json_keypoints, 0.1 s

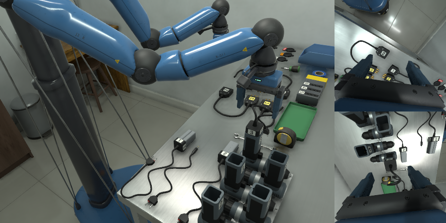R 661 -96 1064, 0 0 -100, -94 34 0, 94. L 490 392 982, 0 0 -100, 0 100 0, 94. Base. Camera 623 -752 1547, -28 75 -60, 96 28 -10
{"right": {"points": [660.7, -96.1, 1184.5, 714.1, -115.9, 1064.5, 607.1, -76.6, 1064.5]}, "left": {"points": [490.4, 392.4, 1102.1, 490.4, 449.4, 982.1, 490.4, 335.4, 982.1]}, "base": [0.0, 0.0, 0.000]}

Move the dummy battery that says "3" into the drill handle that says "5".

{"right": {"points": [660.9, -95.0, 1176.1, 701.1, -110.1, 1056.1, 620.4, -80.4, 1056.1]}, "left": {"points": [491.0, 392.6, 1101.7, 491.0, 449.6, 981.7, 491.0, 335.6, 981.7]}, "base": [0.1, 0.0, 0.001]}
